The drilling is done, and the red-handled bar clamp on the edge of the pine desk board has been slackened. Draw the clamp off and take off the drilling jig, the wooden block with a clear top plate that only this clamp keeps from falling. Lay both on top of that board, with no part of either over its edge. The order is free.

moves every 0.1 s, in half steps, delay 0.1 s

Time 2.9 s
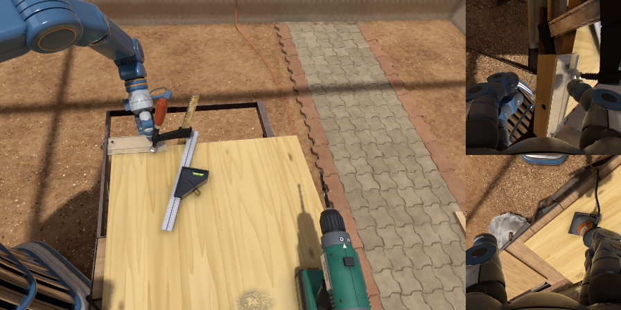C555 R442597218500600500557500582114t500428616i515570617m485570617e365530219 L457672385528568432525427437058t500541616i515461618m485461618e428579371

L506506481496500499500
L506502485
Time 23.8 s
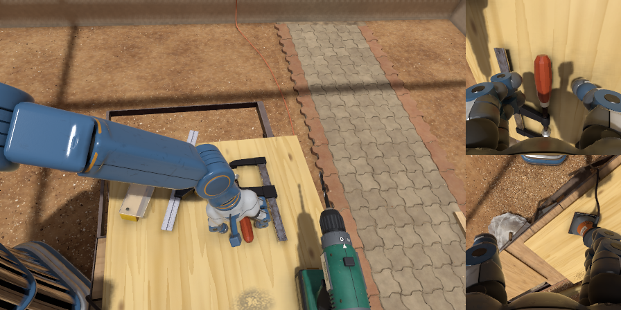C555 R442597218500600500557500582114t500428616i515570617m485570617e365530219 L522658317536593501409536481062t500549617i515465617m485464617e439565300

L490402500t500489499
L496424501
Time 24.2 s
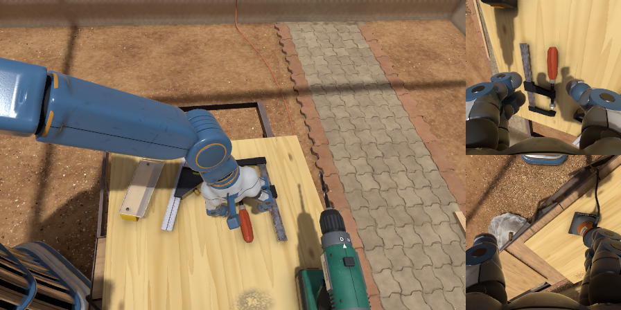C555 R441597218500600500557500582114t500428616i515570617m485570617e365530219 L519638317537593501409536481052t500539616i515465617m485464617e433551299

hold
hold
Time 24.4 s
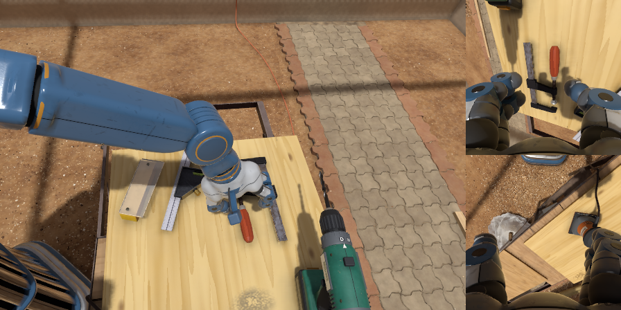C555 R441597218500600500557500582114t500428616i515570617m485570617e365530219 L519635317537593501409536481051t500538616i515465617m485464617e433550299

hold
hold
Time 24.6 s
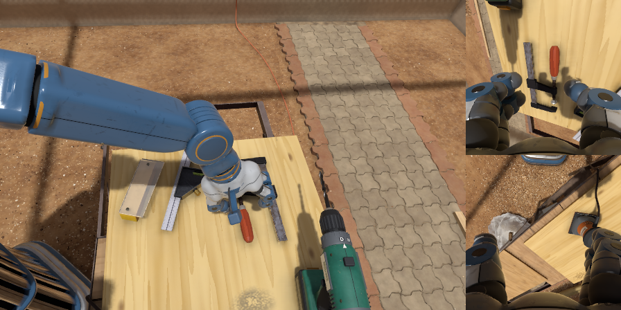C555 R441597218500600500557500582114t500428616i515570617m485570617e365530219 L519635317536593501409536481050t500537616i515465617m485464617e433550299

hold
hold
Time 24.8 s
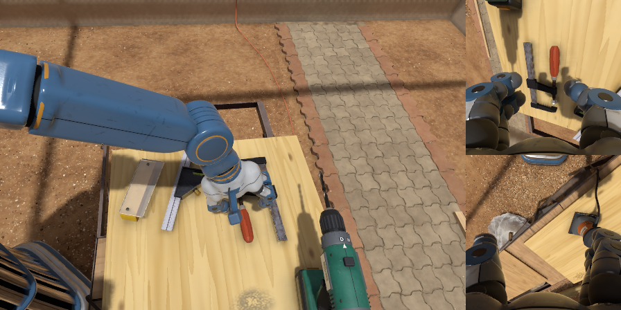C555 R441597218500600500557500582114t500428616i515570617m485570617e365530219 L519635317536593501409536481050t500537616i515465617m485464617e433550299

hold
hold
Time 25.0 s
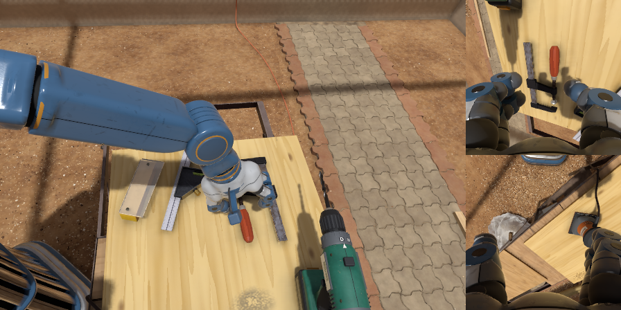C555 R441597218500600500557500582114t500428616i515570617m485570617e365530219 L519635317536593501409536481050t500537616i515465617m485464617e433550299

hold
hold
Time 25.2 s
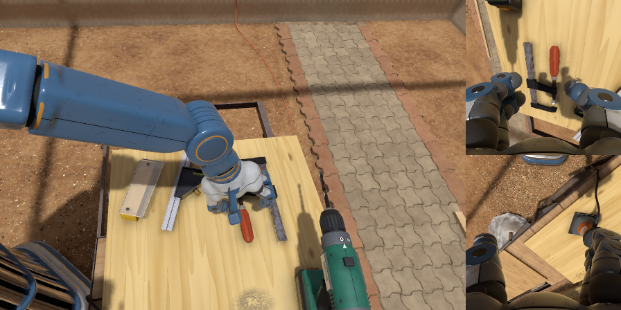C555 R441597218500600500557500582114t500428616i515570617m485570617e365530219 L519635317536593501409536481050t500537616i515465617m485464617e433550299

done
